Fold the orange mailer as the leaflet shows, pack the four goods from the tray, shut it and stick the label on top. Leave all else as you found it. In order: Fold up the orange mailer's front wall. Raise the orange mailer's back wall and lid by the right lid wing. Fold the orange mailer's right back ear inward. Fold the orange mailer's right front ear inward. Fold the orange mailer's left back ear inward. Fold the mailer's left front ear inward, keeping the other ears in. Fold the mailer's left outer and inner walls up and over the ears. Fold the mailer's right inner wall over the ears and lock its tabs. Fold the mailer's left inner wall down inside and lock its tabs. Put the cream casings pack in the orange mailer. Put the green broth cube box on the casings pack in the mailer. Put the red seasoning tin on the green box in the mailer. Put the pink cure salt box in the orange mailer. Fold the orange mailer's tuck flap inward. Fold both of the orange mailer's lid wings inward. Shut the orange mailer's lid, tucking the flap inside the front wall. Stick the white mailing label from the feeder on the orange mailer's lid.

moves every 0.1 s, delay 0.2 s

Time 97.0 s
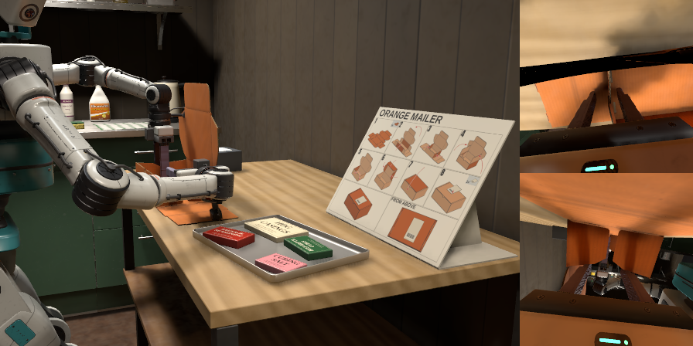C511 R445568597455504589411501455070e426555481 L421587646501600500545500411050e356502681

hold
L500501500500500500473
L500501500
hold
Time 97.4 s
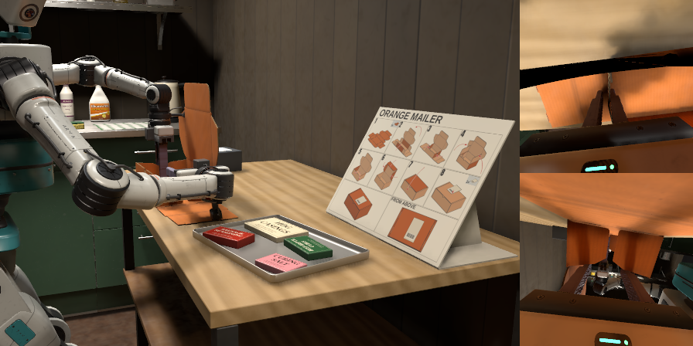C511 R445568597455504589411501455070e426555481 L421587646501600500545500410010e356502681

hold
hold
hold
hold
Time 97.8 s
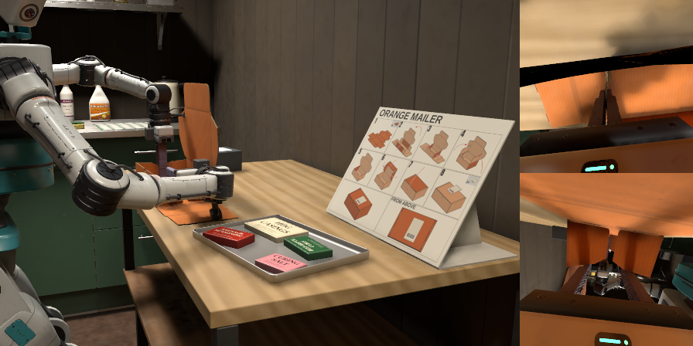C511 R445568597455504589411501455070e426555481 L421587646501600501544500410004e357502680

R499508499499500501503 L503499495500500500500
R499509499499500501505 L505498489500500500526
R499510499498500500500 L505498491500500500500
R499511500
L501500499
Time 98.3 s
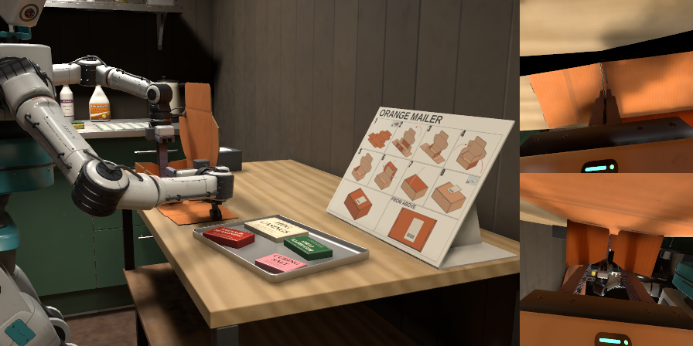C511 R445568597455504589411501455070e426555481 L422586643500600501544500410012e359502679

L500497500
R500511498 L501479499
L501459500e496479500
L500451502e493472500
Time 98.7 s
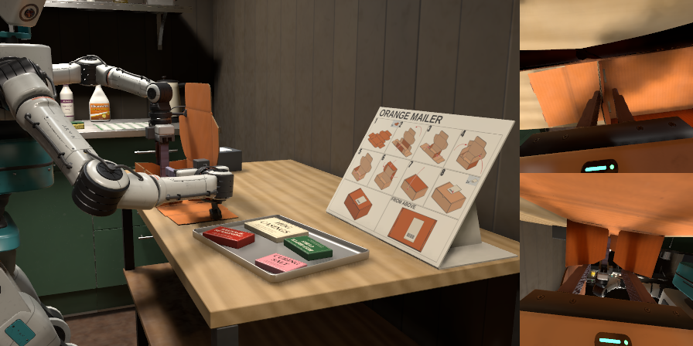C511 R445568597455504589411501455074e426555481 L422582643500600500544500410030e358501679

L497454507500500500490
L489470522
L481488538500500501484
L477498545
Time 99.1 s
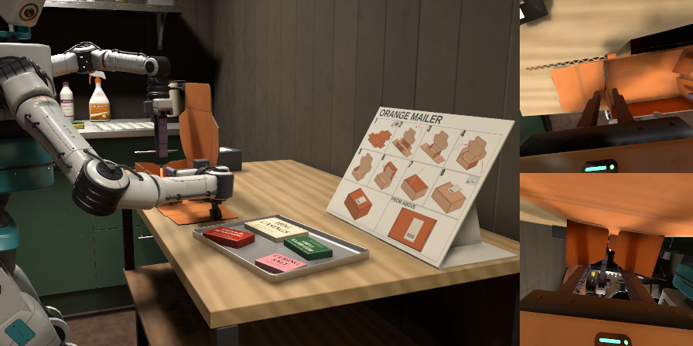C511 R445568597455504589411501455073e426555481 L420564647501600501544500410019e353491681

L477501546e467501518
L479504545
L480508545
L481516544
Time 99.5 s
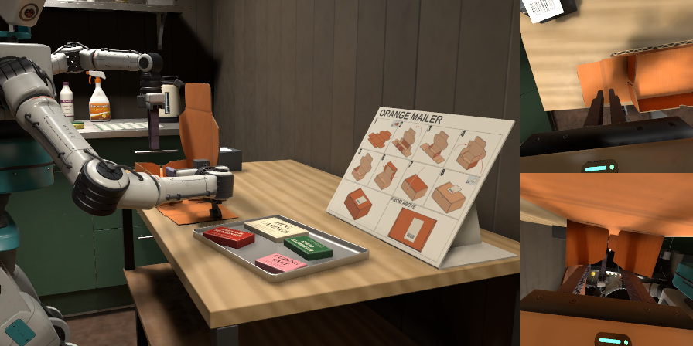C511 R445568597455504589411501455073e426555481 L410563667501600500544500410014e338492689

L483524541
L486533534
L489538527e487513505
L493538517
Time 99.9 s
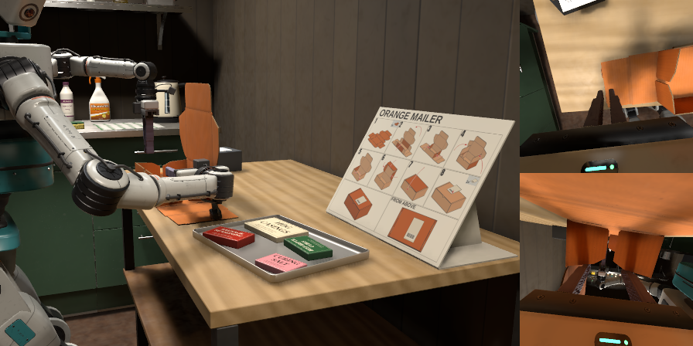C511 R445568597455504589411501455073e426555481 L402573684500600500544500410014e328499694

L497535508
L501527500
L503518495
L505509491
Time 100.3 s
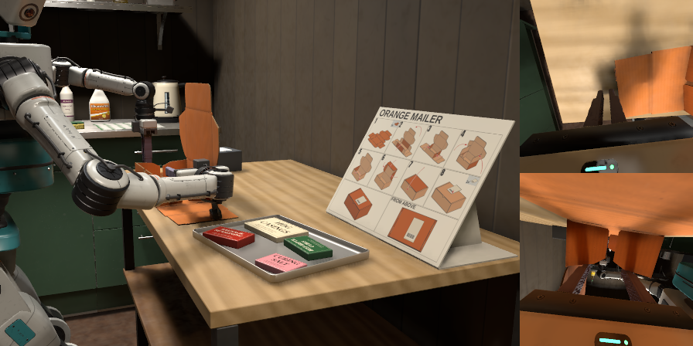C511 R445568597455504589411501455074e426555481 L400588688500600500544500410014e327504694

L506504490
L505500493
hold
R500511498
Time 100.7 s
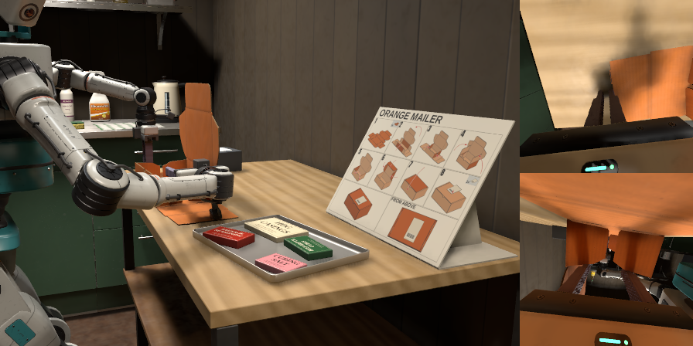C511 R445568597455504589411501455074e426555481 L401590686500600501544501410013e329505694

hold
L503500496
hold
L503499496498500499500
L502494497493500497500
L501489496488500494500
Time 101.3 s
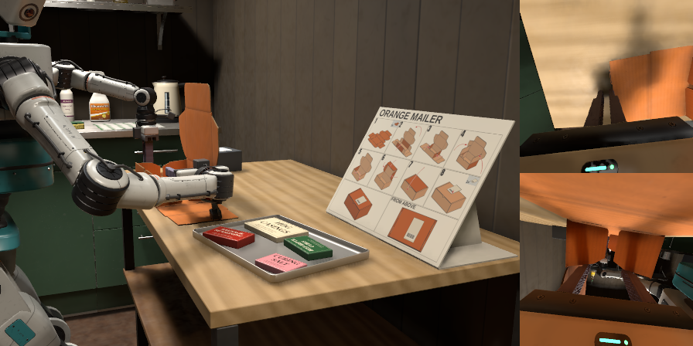C511 R445568597455504589411501455074e426555481 L402590685500600501544501410013e329505694

L502489496484500492500
L502490496483500491504
L502491496482500492500
L503491496482500492517
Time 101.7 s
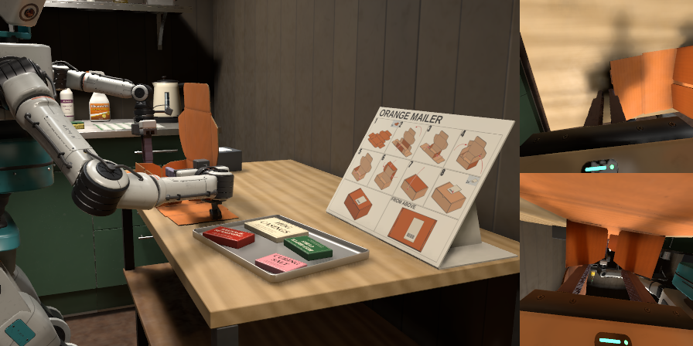C511 R445568597455504589411501455074e426555481 L402586684509598482543480412014e321508696

L504491495483500491500e490507502
Re501499500 L505490492483500491527
L505487491483500492500
L506486489483501492531
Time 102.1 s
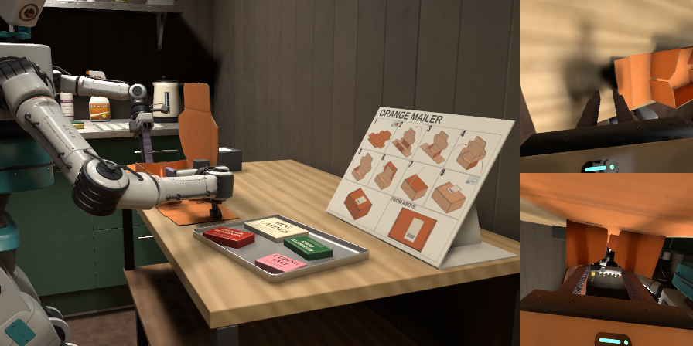C511 R445568597455504589411501455074e426555481 L403582682521588458538453421040e316511696

L506487488483501492500
L507487486482500492516
L509487483482500492500
L511488479483500491500
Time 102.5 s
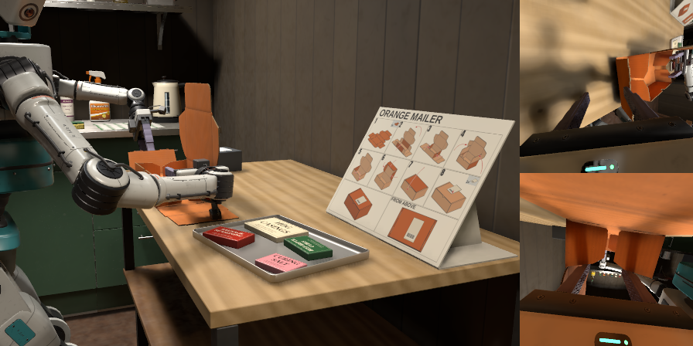C511 R445568597455504589411501455076e426554481 L405576678531571437531429436091e315516696

L514489473484500492500
L516492468485500493491e503521496
L517494465488500495500e504524495
L517496466492500497480e506521495
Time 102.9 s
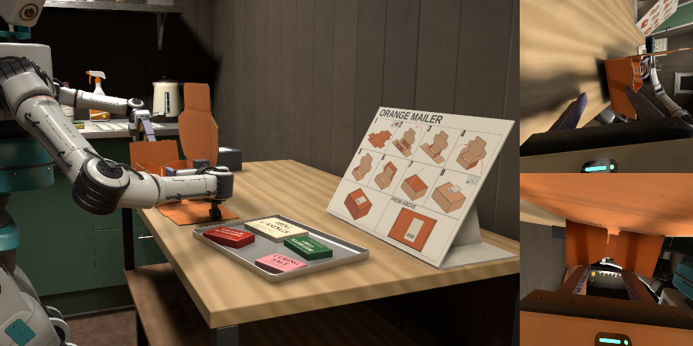C511 R445568597455504589411501455074e426554481 L410570667538548421520412456093e316524695

L518495465496500498500e507513496
L518495466500500500475
L516496468506500503500
L514499472512500506496
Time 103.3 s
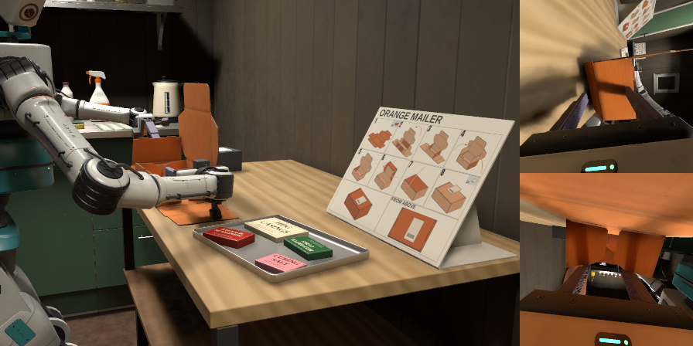C511 R445568597455504589411501455074e426554481 L418567652541537417516407466070e318529693

L511502477516500508500
L509506483517500508500
L506508489517500508500
L505509492518500509496
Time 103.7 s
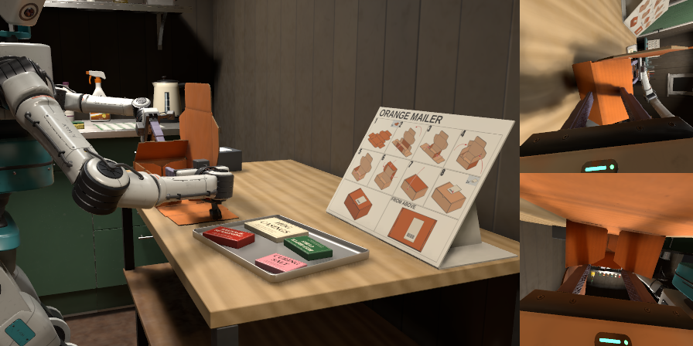C511 R445568597455504589411501455074e426554481 L423567641537556425524417450065e325523694

L504508494518500509500e522475497
L503507496517500509497e524474495
L502507497517500509500
L502508497517500508500
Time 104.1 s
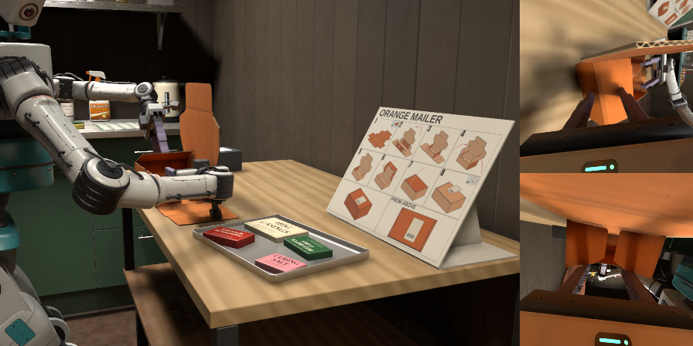C511 R445568597455504589411502455074e426554481 L424570638528577443534437430059e334512693

L502510498517500508500
L501512498517500509500
L501513499518500509500
L501516499518500509492
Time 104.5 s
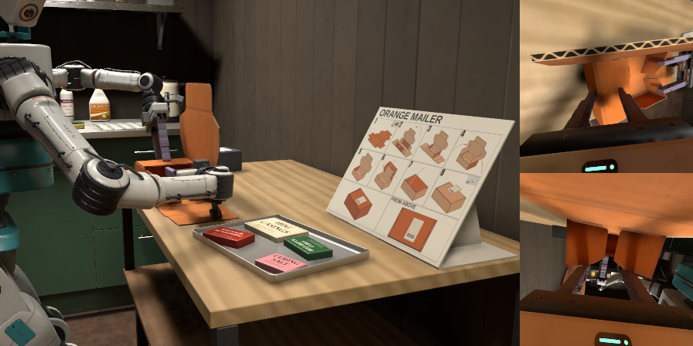C511 R445568597455504589411501455075e426554481 L425573637518592465540461417058e345504688

L501519499518500509500
L499521501517500509500
L495524510512500506500e516498487
L492525517506500504500e502504499
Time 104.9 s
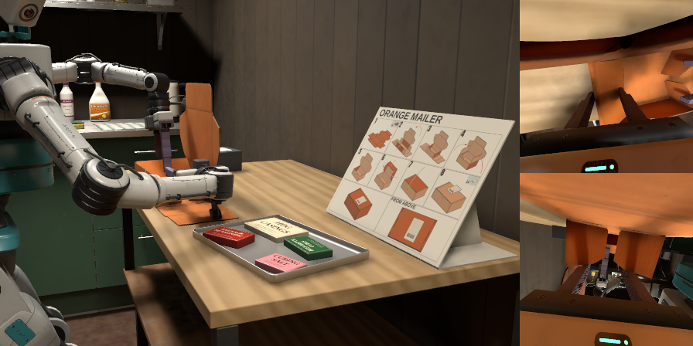C511 R445568597455504589411501455075e426554481 L425579638505600492544490411051e358500678

L493516516503500502500e497504503
hold
R500511499
L501500500500500500460
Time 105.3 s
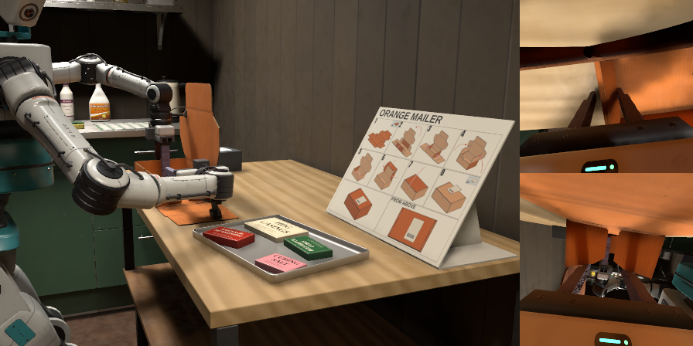C511 R445568597455504589411501455075e426554481 L422587643501600500544500410050e359501678

L500501500500500500460
L500501501500500500460
L500501501500500501460
L501500501500500501477
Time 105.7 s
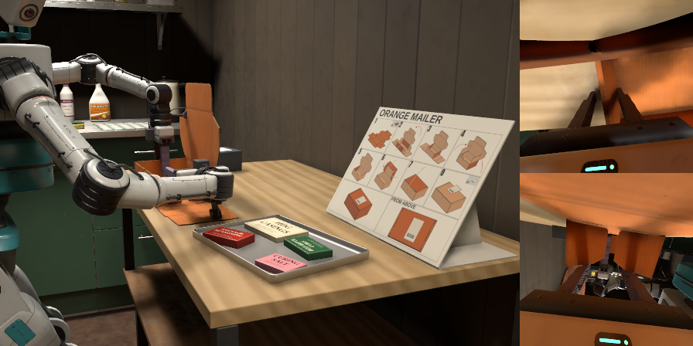C511 R445568597455504589411501455075e426554481 L422587642501600500544500410034e359501678

hold
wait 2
R500503499498500500497 L501500501500500500508
R500496499
R500490499498500498500
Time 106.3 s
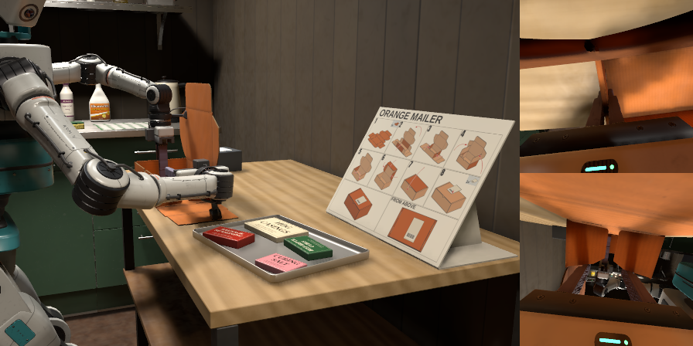C511 R445568597455504589411501455074e426554481 L422587643501600500544500410009e359501678

R499486500497501495500
R495488502494503491497
R490490504492505487500
R485492506491505485497
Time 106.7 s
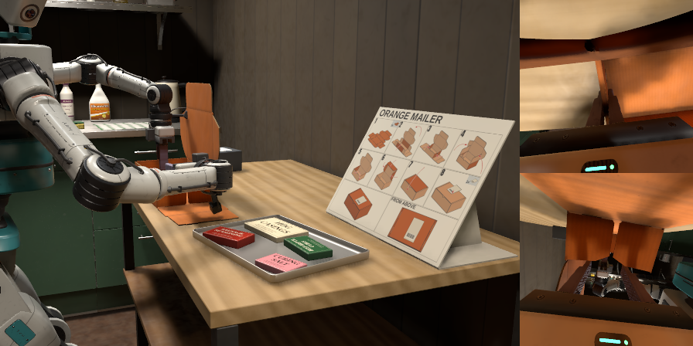C511 R445564597457511589410504456068e428549477 L422587643501600500544500410009e359501678

R481493508491505485500
R478494510492505486497
R477494512492505486500
R477496514491505485497
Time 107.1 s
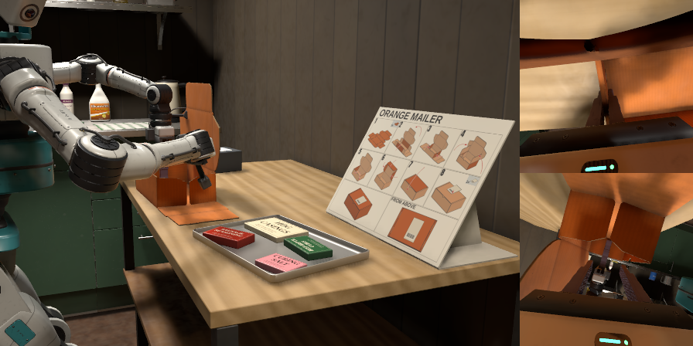C511 R438560600468531590409518462062e429538470 L422587643501600500544500410009e359501678

R478497516491505485500
R479499520491505486497
R479501524491505486500
R479501532492505486497
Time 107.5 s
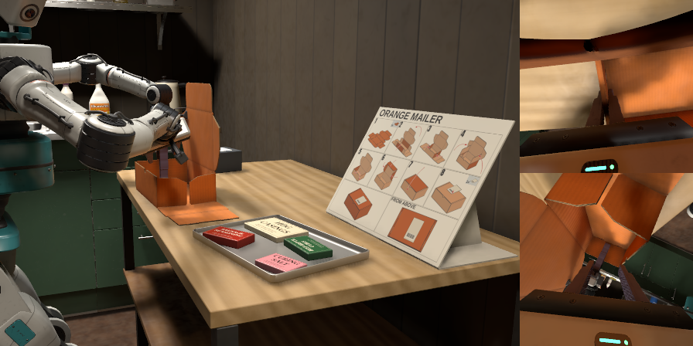C511 R427558606484548586413533465056e435534476 L422587643501600500544500410009e359501678

R478501538492505486500
R478502539492505486497e505538588
R478502537493505487500e489540590
R481504532492506487497e482530583
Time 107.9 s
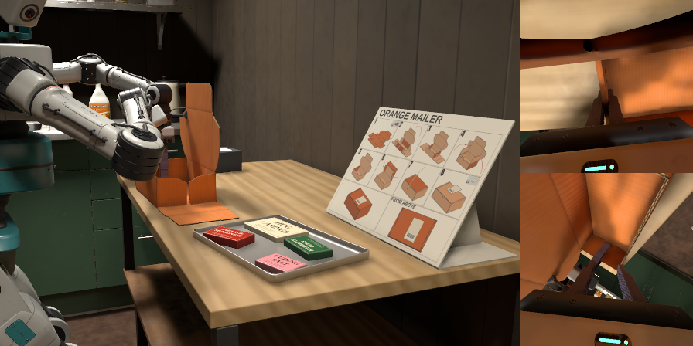C511 R417559621501560580419547465050e442547506 L422587643501600500544500410009e359501678

R484505527491506486500e481515574
R490510518493504488497e481512547
R498519508496502493500e482518514
R502522501499501498497e483522495
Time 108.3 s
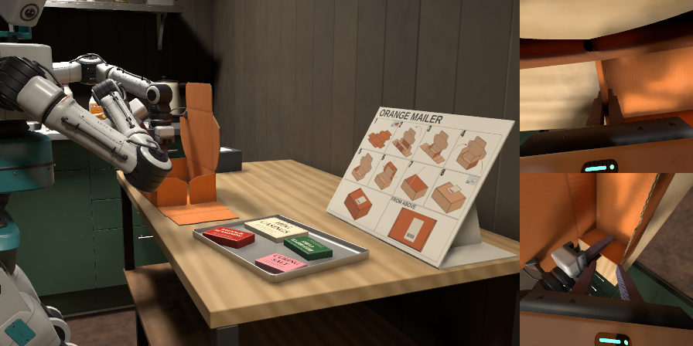C511 R409560634519567572427558465044e434556536 L422587643501600500544500410009e359501678

R503521500e483522490
R504526501498500500497e482521489
R504531501e481521489
R505531501496501500497e485517490
